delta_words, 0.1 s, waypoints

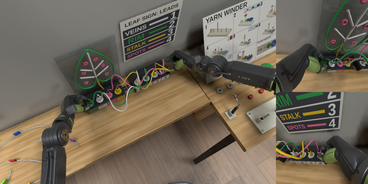R 114 798 510, -71 69 -15, -26 -6 96, 1, tips 18 36 124, 17 60 125, 7 45 63, -10 43 56, -22 42 51. L -210 791 346, 57 69 45, 63 -2 -78, 9, tips 16 -30 124, 15 -64 126, 6 -43 74, -10 -40 66, -22 -39 59. Base. Camera 858, -1 90 44, 100 1 0

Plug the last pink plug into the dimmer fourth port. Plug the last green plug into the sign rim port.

R up 1 tipright 1 open 4t501496500i500503500m500500500r500500500l500500500 L up 1 near 1 tipaway 0 close 1i501500500m501500499r500500499l500500500 B500500500
